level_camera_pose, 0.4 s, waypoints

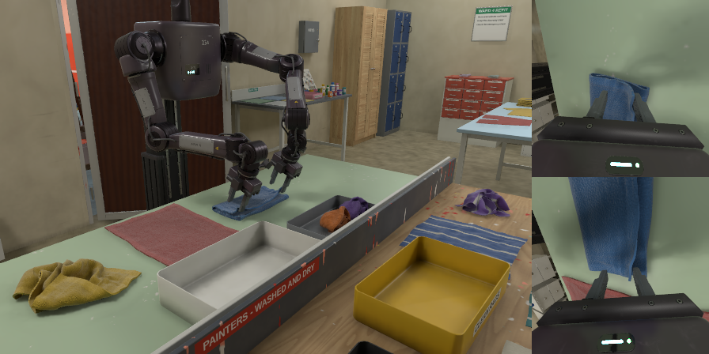R -100 511 1265, -31 92 25, 71 40 -58, 46. L 44 510 1444, -31 92 26, 71 40 -57, 46. Base. Camera 562, 0 31 95, 100 0 0
R475628566469592525571540442046 L511627611469592526571540443046 B500500500

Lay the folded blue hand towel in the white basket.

R476624565476596516584529453046 L512624610475595516584530454046
